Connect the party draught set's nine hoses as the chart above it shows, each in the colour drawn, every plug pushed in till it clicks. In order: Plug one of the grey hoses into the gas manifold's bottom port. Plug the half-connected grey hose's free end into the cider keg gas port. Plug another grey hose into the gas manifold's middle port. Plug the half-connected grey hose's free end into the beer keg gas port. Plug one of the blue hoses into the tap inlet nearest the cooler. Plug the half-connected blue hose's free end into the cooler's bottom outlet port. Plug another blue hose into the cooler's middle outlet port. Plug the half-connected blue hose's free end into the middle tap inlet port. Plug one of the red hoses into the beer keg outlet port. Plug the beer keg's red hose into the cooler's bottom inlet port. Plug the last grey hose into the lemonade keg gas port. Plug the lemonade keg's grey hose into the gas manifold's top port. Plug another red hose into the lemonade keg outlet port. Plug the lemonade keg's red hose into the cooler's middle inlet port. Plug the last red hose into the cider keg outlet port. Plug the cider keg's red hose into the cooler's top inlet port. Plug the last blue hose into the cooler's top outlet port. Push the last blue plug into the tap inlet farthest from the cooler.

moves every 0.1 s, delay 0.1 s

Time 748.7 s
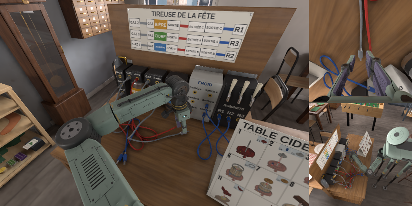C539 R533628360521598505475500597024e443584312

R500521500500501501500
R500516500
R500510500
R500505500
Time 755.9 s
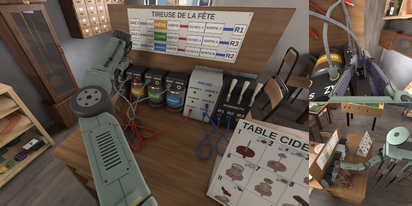C539 R445593427470589534415459534015e456561318

hold
hold
hold
R500500499500500500515
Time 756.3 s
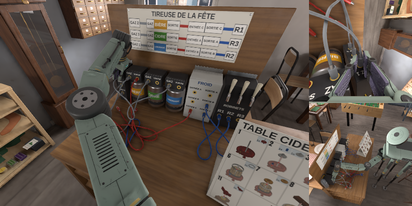C539 R445593427471589534415459534015e456561318

hold
hold
hold
hold
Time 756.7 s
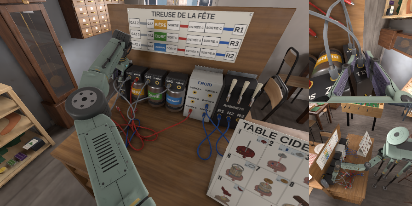C539 R445593426471589534415459534030e455561318

hold
R503490492
R506480482499497499500e491486489
R512474467498487498500e489481485
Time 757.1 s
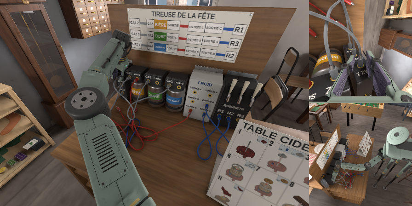C539 R446590424471589534415459533030e453558316

R517480457497477496500e490483485
R521491451497469494500e490488487
R521501449496464493500e491495490
R521510449496462492500e489502490
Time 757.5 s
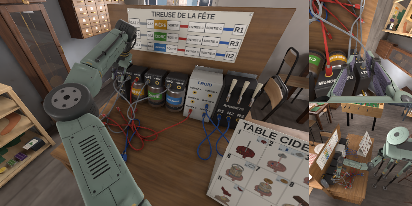C539 R453584407467592521406465503030e448553310

R520517452497463492500e488499488
R519523453498464492500e485499484
R519525454499465492500e483496480
R518528453500465492500e481497477
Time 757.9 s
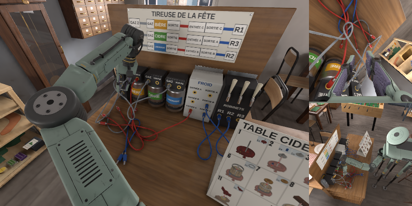C539 R461591387471596503413475457030e442553303

R518530454501465493500e479503476
R518531454502464493500e477510476
R518531455502465493500e476513473
R518531453503465493500e476514470
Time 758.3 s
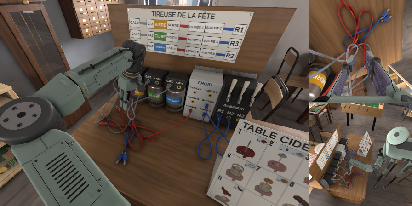C539 R468603368481598495442484420030e433555293

R518530453504465494500e477513467
R517528454505465495500e479511466
R517527454506465495500e481509464
R515525459505469496500
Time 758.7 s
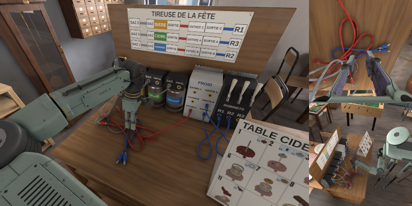C539 R474614352489599495480493402030e426558283

R513524466504475497500
R508522479502484498500
R504519490
R501511498500498499500
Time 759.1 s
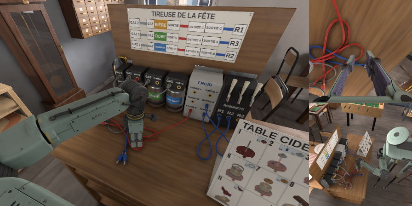C539 R479624338494600499516500401030e420563272

hold
hold
hold
hold
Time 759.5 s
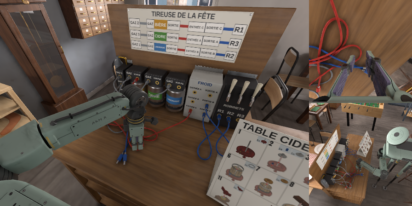C539 R479626337495600499517500401030e420563272

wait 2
R499508500500500498500
R499516500501500496500
R499521500501500496500
R500521499e497509496
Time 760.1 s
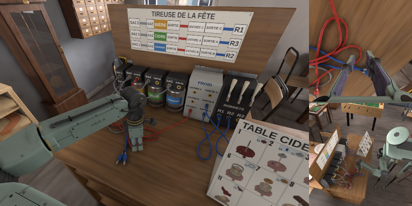C539 R479629338498600500517500401030e419566271

R500516500500500499500e499507500
R500510500e500504501
R500505500
hold
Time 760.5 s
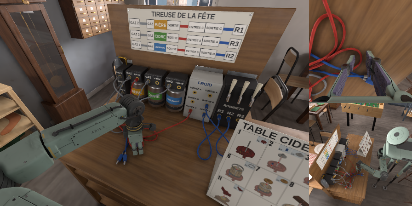C539 R479637337500600500516500401030e419570271

hold
R500499500500500500470
hold
R500500500
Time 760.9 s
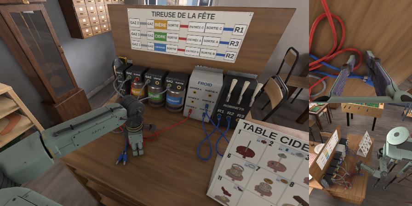C539 R479637337500600500516500401025e419570270

hold
hold
hold
hold
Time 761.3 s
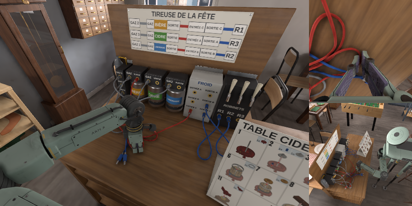C539 R479637337500600500516500401006e419570270

hold
hold
hold
R500494500
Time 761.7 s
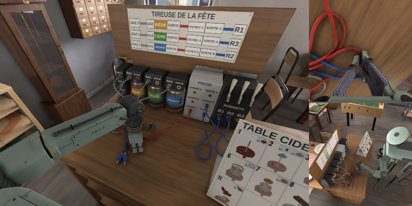C539 R479637337500600500516500401006e419570270

R499486500501501501500
R499469500503502501500
R499454500504503502500
R499445499504504502500e503472490
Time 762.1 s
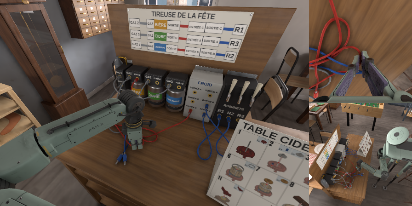C539 R479625337499600504514504401005e419565268

R499442499505505503500e505469490
R500442500506508506500
R503444500507512508500
R506446500509516511500
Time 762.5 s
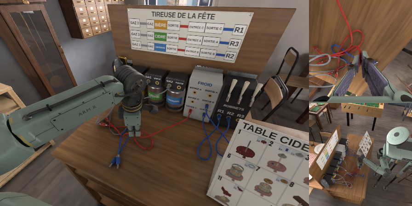C539 R479601337492599513502513401005e421553265

R507446500512519513500e509474494
R508445500514520513500e507480493
R507446500514519512500e503490495
R506448500514518510500e501495495
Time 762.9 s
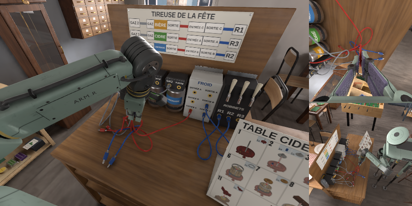C539 R482579337482592535472529408005e424545263

R506449500514517510500e501497497
R507449500512517512500e503495503
R507450501509516514500e506495515
R508450502507515516500e508494524
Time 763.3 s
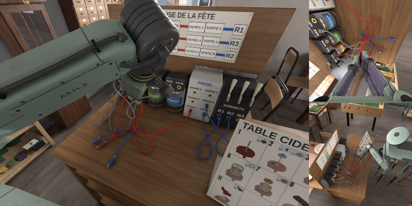C539 R485558337478581554446536424005e425544264

R508450502508515518500e510495529
R508449502509516519500e511495528
R507450501510516518500e510496522
R507451501511516517500e508496516
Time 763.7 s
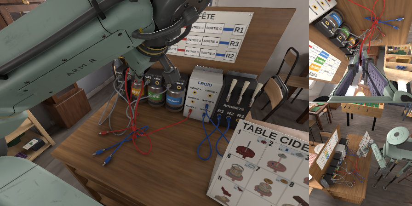C539 R488537337474568569423528443005e429542275

R507454501511515515500e505498512
R505466501509512511500
R502479501507507507500
R500491501504503503500
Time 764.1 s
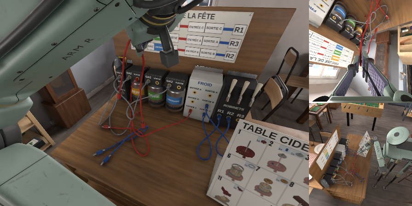C539 R490522337476554581411520460005e431541278

hold
hold
hold
hold
